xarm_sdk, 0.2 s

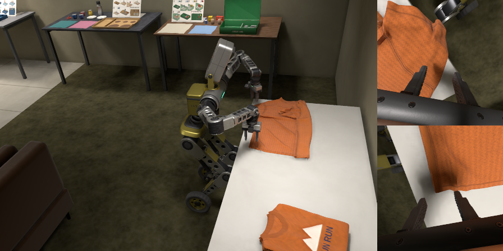R 342 -238 854, 0 0 -100, 100 0 0, 55. L 289 256 855, 0 0 -100, -67 74 0, 52. Base. Camera 571 -1894 2133, -29 77 -57, 95 30 -9
right.set_servo_cartesian([342.1, -238.5, 854.1, 180.0, 0.2, 90.1])
right.set_gripper_position(425)
left.set_servo_cartesian([289.0, 255.7, 855.5, 179.7, -0.1, -137.9])
left.set_gripper_position(398)
base.move(0.0, 0.0, 0.0)

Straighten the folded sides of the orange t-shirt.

right.set_servo_cartesian([343.1, -229.5, 829.1, 179.9, 0.2, 90.1])
left.set_servo_cartesian([286.6, 261.0, 827.5, 179.7, -0.1, -140.9])
base.move(0.1, 0.0, 0.0)
